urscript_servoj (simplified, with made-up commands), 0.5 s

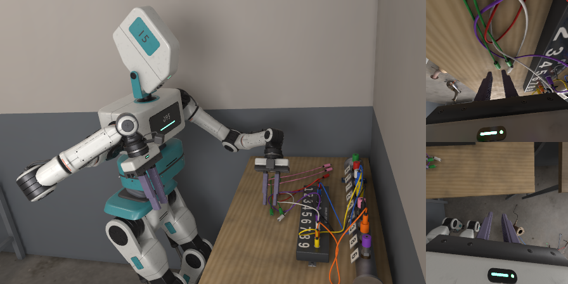R joints 148 89 -117 132 -78 102 -136, 335 -361 1049, 25 0 -97, 0 -100 0, 27. L joints 42 18 -32 85 64 -87 135, 536 34 849, 10 -60 -80, 99 15 1, 27. Torso joints 339. Base. Camera 1005 -1170 1659, -46 80 -39, 89 45 -11
right: servoj([2.5916, 1.5451, -2.0491, 2.2973, -1.3580, 1.7768, -2.3711])
right: rq_move(202)
left: servoj([0.7363, 0.3087, -0.5621, 1.4858, 1.1130, -1.5167, 2.3507])
left: rq_move(201)
set_torso([0.339])
set_base([0.000, 0.000, 0.0000])

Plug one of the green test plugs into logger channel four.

left: servoj([0.6995, 0.2948, -0.5753, 1.4489, 1.0810, -1.4581, 2.3249])
set_base([0.000, 0.000, 0.0001])
